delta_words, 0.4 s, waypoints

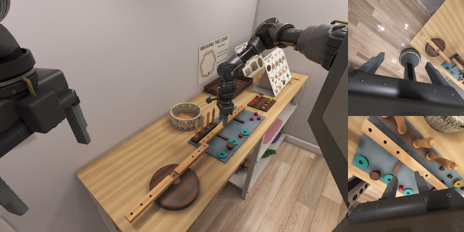R 238 646 846, 0 100 0, -15 0 99, 45. L -178 201 177, 0 100 0, 28 0 96, 110. Camera 1552, -3 58 82, 100 5 0

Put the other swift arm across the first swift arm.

R right 40 down 10 away 69 ccw 27 L right 0
